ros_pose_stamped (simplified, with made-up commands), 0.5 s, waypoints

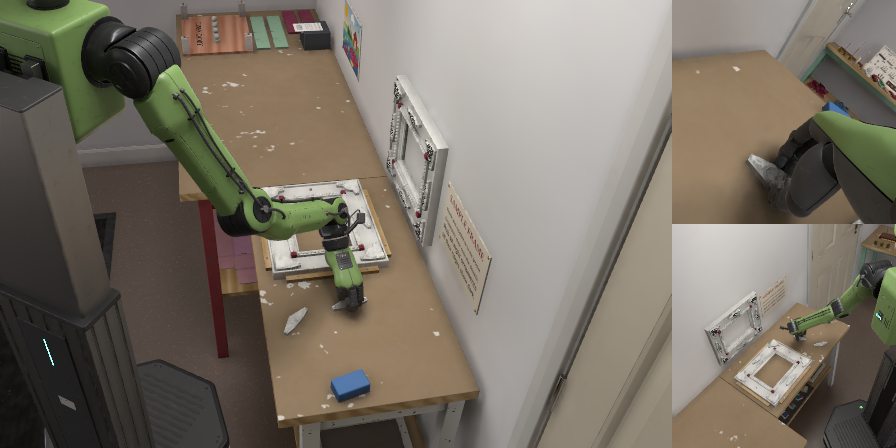R 279 -530 18, 0 0 -100, -69 -73 0, 23, tips 15 28 124, 24 67 125, 7 67 125, -10 42 56. Base. Camera -744 -924 1171, 71 30 -64, 42 -91 3
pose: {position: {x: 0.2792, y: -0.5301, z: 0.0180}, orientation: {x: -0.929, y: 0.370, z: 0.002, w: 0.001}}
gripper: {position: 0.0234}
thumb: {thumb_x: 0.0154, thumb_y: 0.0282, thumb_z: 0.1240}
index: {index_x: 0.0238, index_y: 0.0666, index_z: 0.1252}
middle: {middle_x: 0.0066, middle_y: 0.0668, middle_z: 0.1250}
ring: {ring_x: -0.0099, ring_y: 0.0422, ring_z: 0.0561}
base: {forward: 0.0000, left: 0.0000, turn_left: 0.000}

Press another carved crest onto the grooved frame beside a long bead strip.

pose: {position: {x: 0.2821, y: -0.5276, z: 0.0508}, orientation: {x: -0.929, y: 0.369, z: 0.002, w: -0.002}}
gripper: {position: 0.0094}
thumb: {thumb_x: 0.0172, thumb_y: 0.0452, thumb_z: 0.1187}
index: {index_x: 0.0229, index_y: 0.0586, index_z: 0.1231}
middle: {middle_x: 0.0061, middle_y: 0.0581, middle_z: 0.1221}
ring: {ring_x: -0.0098, ring_y: 0.0421, ring_z: 0.0562}
base: {forward: -0.0003, left: 0.0000, turn_left: 0.000}
